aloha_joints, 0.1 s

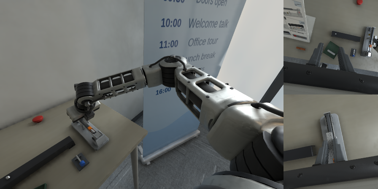R joints 95 29 -105 93 -116 57 61, 577 -80 848, 54 14 -83, 24 -97 -1, 12. L joints 128 51 -86 121 -81 103 82, 389 201 1095, 46 11 -88, 23 -97 0, 36. Torso joints 312. Base. Camera 111 -56 1208, 67 -53 -52, -62 -78 0
[2.237, 0.892, -1.506, 2.104, -1.405, 1.790, 1.424, 0.33, 1.656, 0.506, -1.831, 1.624, -2.028, 1.001, 1.073, 0.11, 0.312, 0.000, 0.000, 0.000]

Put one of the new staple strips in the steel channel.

[2.237, 0.892, -1.506, 2.104, -1.405, 1.790, 1.424, 0.33, 1.647, 0.505, -1.837, 1.623, -2.052, 1.000, 1.091, 0.07, 0.312, 0.000, 0.000, 0.000]
